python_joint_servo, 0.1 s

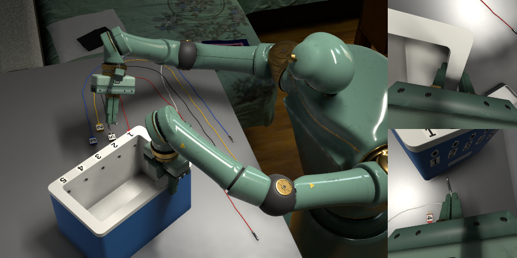R joints 94 45 -37 81 126 -118 156, 678 -288 133, 32 49 -81, 94 -4 35, 1. L joints 121 -1 -70 54 145 -145 134, 631 1 142, -1 0 -100, -35 94 0, 25. Torso joints 113. Camera 978 896 1302, -30 -64 -71, -91 42 0
right.servo_j([1.647, 0.793, -0.644, 1.406, 2.206, -2.054, 2.717])
right.gripper.move(0.001)
left.servo_j([2.113, -0.016, -1.229, 0.944, 2.522, -2.528, 2.344])
left.gripper.move(0.025)
torso.move(0.113)

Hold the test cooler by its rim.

right.servo_j([1.691, 0.706, -0.670, 1.314, 2.133, -2.054, 2.701])
right.gripper.move(0.000)
left.servo_j([2.129, 0.044, -1.272, 1.008, 2.556, -2.501, 2.169])
left.gripper.move(0.000)
